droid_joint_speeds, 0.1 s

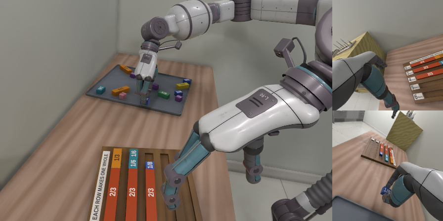R joints 93 67 -83 94 110 -51 -52, 697 -347 84, 0 2 -100, 40 92 2, 10, tips 22 36 153, 23 78 154, 9 55 81. L joints 83 57 -51 128 48 -96 66, 650 233 261, 0 0 -100, -98 -18 0, 119, tips 22 14 152, 30 -130 154, 6 -130 154. Torso joints 468. Base. Camera 799 489 543, -19 -84 -51, -98 15 13

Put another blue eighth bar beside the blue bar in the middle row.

[0.07, -0.03, -0.19, 0.50, -1.20, 0.57, 1.90, 1.00, 0.001, 0.042, -0.011, 0.005, -0.043, -0.011, 0.000, 0.000, 0.000, 0.00, 0.00, 0.00, 0.00, 0.00, 0.00, 0.00, 0.00, 0.000, 0.000, 0.000, 0.000, 0.000, 0.000, 0.000, 0.000, 0.000, 0.000, 0.000, 0.000, 0.00]
